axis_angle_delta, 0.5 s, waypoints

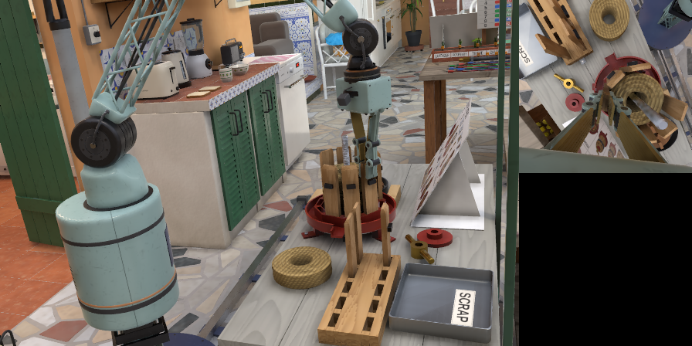R 659 -310 201, 0 0 -100, -23 97 0, 11. Base. Camera 13 -1497 690, 27 91 -33, 94 -32 -13

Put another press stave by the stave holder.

position: 0.2 -2.4 5.3; rotation: 0.68 -0.22 0.70 0.7; gripper: 0.0
